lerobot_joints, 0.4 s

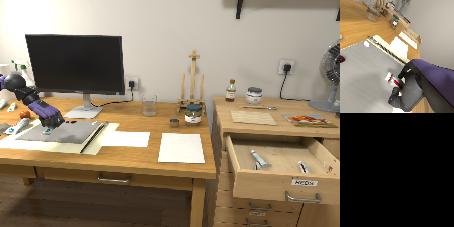R joints -56 12 73 49 -49 11, 391 323 119, 0 4 -100, 100 -4 0, 5, tips 17 29 104, 18 66 105, 7 32 70, -8 28 64, -17 31 56. Torso joints 459. Base. Camera 987 -502 545, -9 93 -37, 100 10 2
{"j1.pos": -56.1, "j2.pos": 11.5, "j3.pos": 72.7, "j4.pos": 49.4, "j5.pos": -49.2, "j6.pos": 11.2, "grip.pos": 6, "thumb_x.pos": 17.1, "thumb_y.pos": 28.8, "thumb_z.pos": 103.9, "index_x.pos": 17.7, "index_y.pos": 66.0, "index_z.pos": 105.1, "middle_x.pos": 7.0, "middle_y.pos": 32.5, "middle_z.pos": 69.7, "ring_x.pos": -7.8, "ring_y.pos": 28.3, "ring_z.pos": 64.0, "little_x.pos": -17.1, "little_y.pos": 30.9, "little_z.pos": 56.5, "t1.pos": 458.5, "forward.pos": 0.0, "left.pos": 0.0, "turn_left.pos": 0.0}

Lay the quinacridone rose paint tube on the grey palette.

{"j1.pos": -57.8, "j2.pos": 13.6, "j3.pos": 70.1, "j4.pos": 49.9, "j5.pos": -49.0, "j6.pos": 12.1, "grip.pos": 0, "thumb_x.pos": 17.2, "thumb_y.pos": 35.4, "thumb_z.pos": 101.0, "index_x.pos": 18.8, "index_y.pos": 58.0, "index_z.pos": 101.7, "middle_x.pos": 7.0, "middle_y.pos": 32.2, "middle_z.pos": 70.0, "ring_x.pos": -8.0, "ring_y.pos": 28.2, "ring_z.pos": 63.2, "little_x.pos": -16.5, "little_y.pos": 30.4, "little_z.pos": 58.0, "t1.pos": 458.6, "forward.pos": 0.3, "left.pos": 0.1, "turn_left.pos": 0.0}
